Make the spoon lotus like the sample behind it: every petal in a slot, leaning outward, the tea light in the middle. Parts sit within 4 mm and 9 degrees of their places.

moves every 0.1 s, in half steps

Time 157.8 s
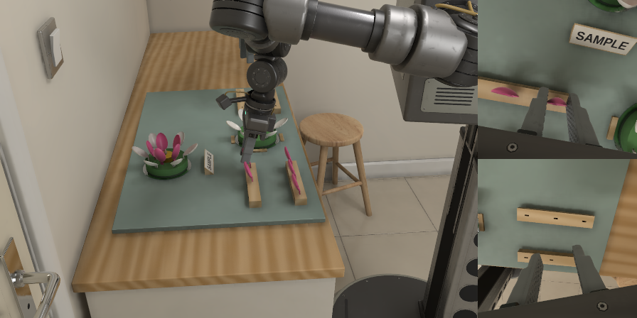C531 R501633612500600500462500593038e546543648 L497656510476597499497500600024e498554464

L499446501
L498434507500500500497e517442498
L498426534
L499430568
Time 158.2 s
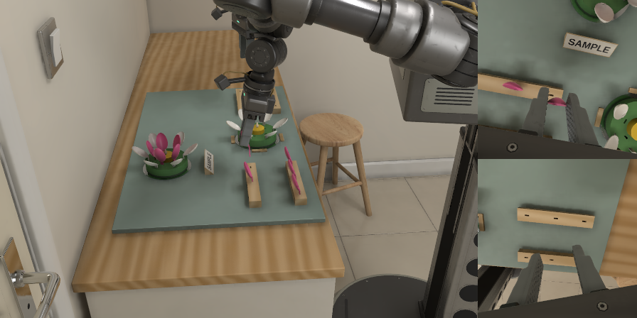C531 R501633612500600500462500593038e546543648 L497644513475597500497500600023e501544464

L499454600499498501497
L499480619498498504500
L500498629
L499506627500500503500
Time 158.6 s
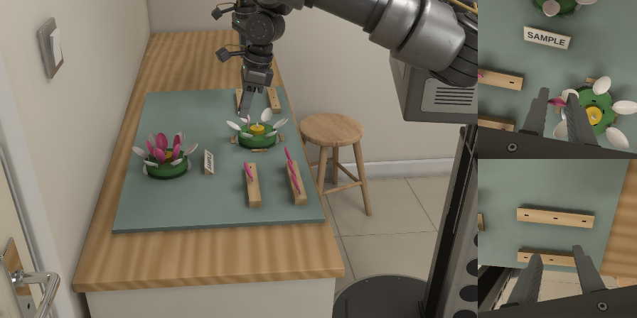C531 R501633612500600500462500593038e546543648 L497638535474597499496500600022e505542484

L498524606500500503500
L498542582
L499552547500500503500
L497548521
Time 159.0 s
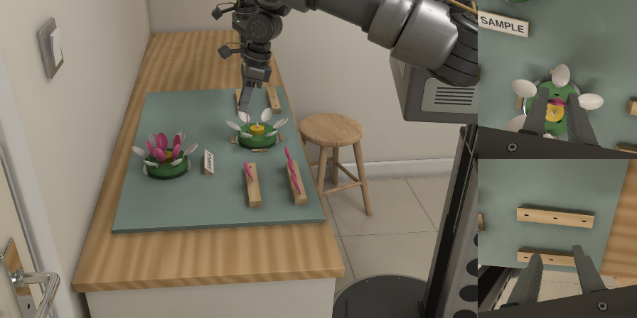C531 R501633612500600500462500593038e546543648 L496645552473596498496501600022e509549501

L498530504
L500512500
hold
hold
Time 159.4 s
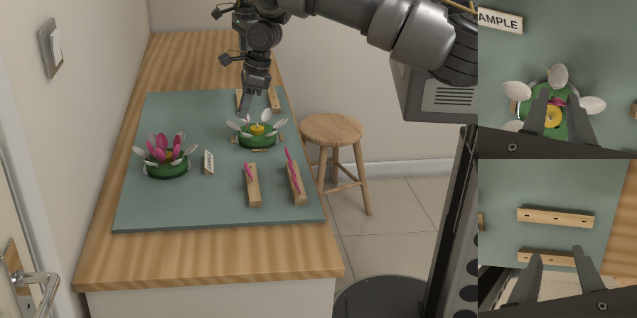C531 R501633612500600500462500593038e546543648 L496649553472596498496501600022e509552502

hold
L499502499
L499506499500498500500
L500510500
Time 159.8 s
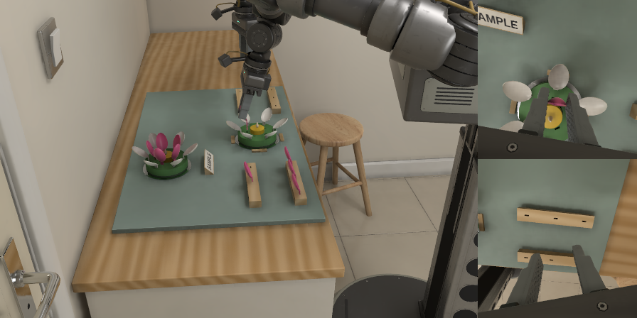C531 R501633612500600500462500593038e546543648 L496650553472596498495501600022e509552502

L500510500
L500510500
L500508500
L501508499
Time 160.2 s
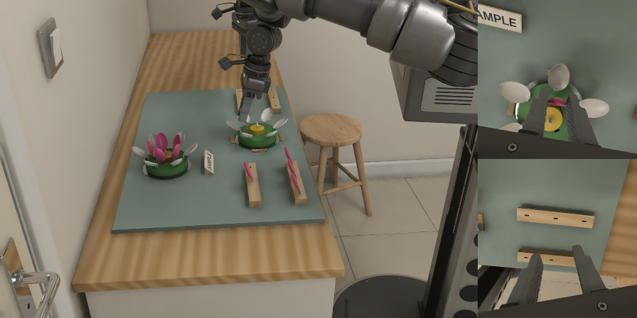C531 R501633612500600500462500593038e546543648 L496652553472596498495501600022e509554503

L501510499
L500512500
L500512500
L500512500
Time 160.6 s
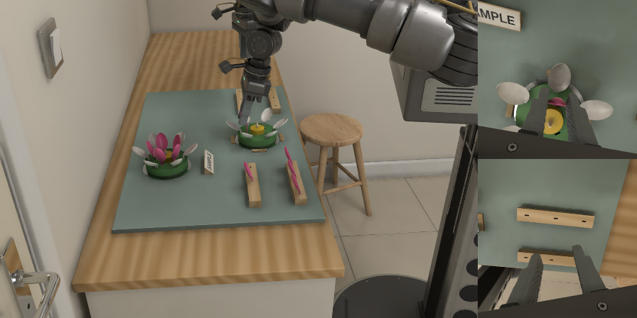C531 R501633612500600500462500593038e546543648 L496654553472596498495501600022e509555503

L500512500
L500510500
hold
hold
